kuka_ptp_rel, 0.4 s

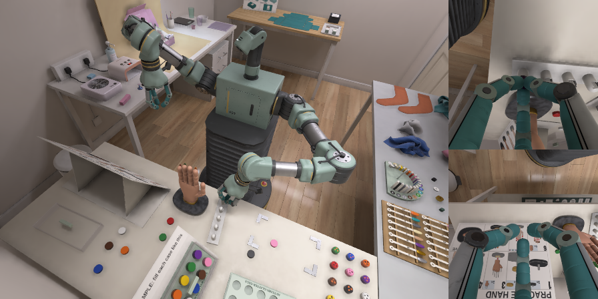R joints 150 44 -116 104 -90 124 130, 375 -248 322, 0 0 -100, 49 87 0, 13, tips 0 -14 147, 13 7 147, -13 7 147. L joints 97 40 -96 111 -109 81 96, 482 104 50, 9 -30 -95, 68 72 -16, 2, tips 0 9 146, 7 -4 147, -9 -5 146. Torso joints 213. Base. Camera 926 252 844, -63 -25 -73, -42 91 6

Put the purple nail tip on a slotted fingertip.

R: PTP_REL {A1 0.05, A2 -0.05, A3 0.03, A4 -0.01, A5 0.03, A6 0.04, A7 0.02}
R: GRIP(13.5)
L: PTP_REL {A1 5.11, A2 -7.19, A3 -5.36, A4 -4.77, A5 1.18, A6 7.41, A7 -1.88}
L: GRIP(0.1)
